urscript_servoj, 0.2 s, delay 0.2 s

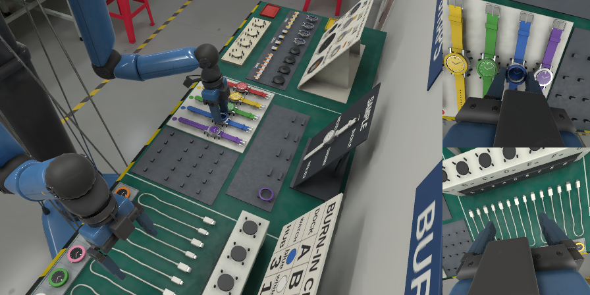R joints 2 10 122 0 -110 0, 527 -227 191, 38 0 -92, -2 -100 0, 94. L joints 23 -6 113 4 -94 -18, 420 340 36, 24 2 -97, 7 -100 0, 43. Torso joints 702. Camera 796 -383 858, -29 56 -78, 88 48 2
servoj([0.0286, 0.1821, 2.1309, 0.0066, -1.9176, -0.0081]) # right
rq_move(0) # right
servoj([0.3984, -0.1088, 1.9793, 0.0765, -1.6444, -0.3173]) # left
rq_move(138) # left
set_torso([0.702])

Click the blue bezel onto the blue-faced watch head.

servoj([0.3960, -0.1137, 1.9625, 0.0759, -1.6224, -0.3165]) # left
rq_move(165) # left
